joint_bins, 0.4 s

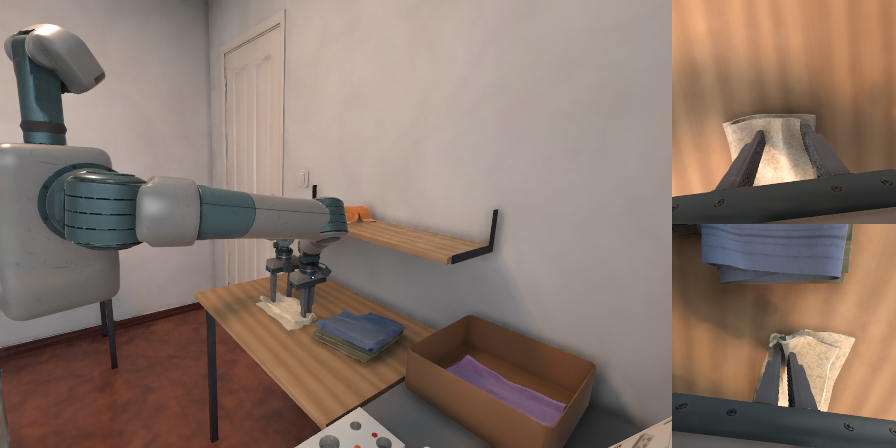R joints 85 16 -115 70 95 -57 -23, 712 -79 23, 7 10 -99, -97 22 -4, 11. L joints 79 8 -104 49 88 -74 -59, 752 95 21, 0 8 -100, 98 -22 -1, 61. Torso joints 682. Base. Camera -112 -821 564, 78 59 -19, 61 -79 4

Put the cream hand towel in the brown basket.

129 131 126 142 122 130 140 17 128 133 128 141 128 124 134 115 128 128 128 128
